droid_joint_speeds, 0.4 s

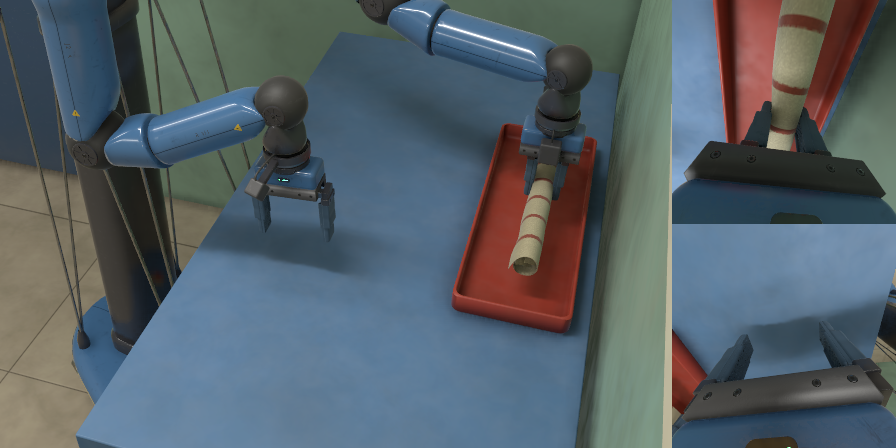R joints -13 -8 126 0 -113 -87, 371 -147 87, 7 2 -100, -98 -18 -7, 94. L joints -7 46 44 0 -91 -73, 680 139 80, 0 0 -100, 98 17 0, 35. Torso joints 698. Base. Camera 898 -1038 957, -35 68 -64, 89 46 1

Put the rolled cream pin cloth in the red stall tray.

[0.00, 0.00, 0.00, 0.00, 0.00, 0.00, 0.00, 0.00, 0.03, -0.18, 0.00, 0.15, 0.00, 0.74, 0.000, 0.000, 0.000, 0.000]
